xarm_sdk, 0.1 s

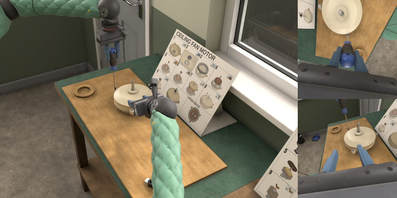R 736 -25 163, 2 91 -41, 100 -3 0, 52. L 753 227 228, 0 0 -100, -100 -5 0, 32. Base. Camera 259 -941 936, 40 70 -60, 87 -50 0
right.set_servo_cartesian([735.7, -25.1, 163.3, 179.6, -66.0, 88.9])
right.set_gripper_position(400)
left.set_servo_cartesian([752.8, 226.5, 227.7, 179.8, -0.1, -87.4])
left.set_gripper_position(248)
base.move(0.0, 0.0, 0.0)

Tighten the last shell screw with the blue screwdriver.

right.set_servo_cartesian([735.6, -25.2, 162.9, 179.6, -66.0, 88.9])
left.set_servo_cartesian([751.0, 225.9, 227.4, 180.1, 0.3, -60.0])
left.set_gripper_position(177)
